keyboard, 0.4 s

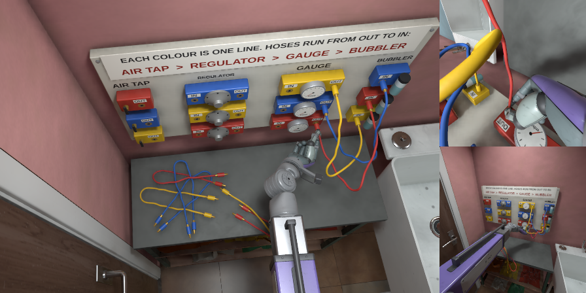R 292 1046 490, 41 -18 89, 34 94 4, 0, tips 16 39 121, 18 57 121, 7 34 83, -8 30 74, -17 31 65. Base. Camera 1277, 0 92 40, 100 0 0

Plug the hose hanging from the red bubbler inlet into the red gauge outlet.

> a1 r2 w1 index -1 -2 -1 middle 0 -1 -3 ring 0 -1 -4 little 0 -1 -4
